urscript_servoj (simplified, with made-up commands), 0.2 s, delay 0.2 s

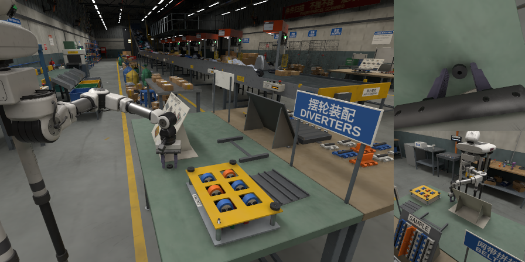R joints -71 93 101 114 93 79 63, 671 118 15, 0 1 -100, -96 28 1, 45. Torso joints 681. Base. Camera 534 -775 534, 27 89 -36, 96 -29 -1
servoj([-1.2406, 1.6149, 1.7672, 1.9863, 1.6149, 1.3844, 1.1053])
rq_move(151)
set_torso([0.681])
set_base([0.000, 0.000, 0.0000])

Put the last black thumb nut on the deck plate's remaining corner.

servoj([-1.2420, 1.6147, 1.7686, 1.9872, 1.6160, 1.3832, 1.1057])
rq_move(240)
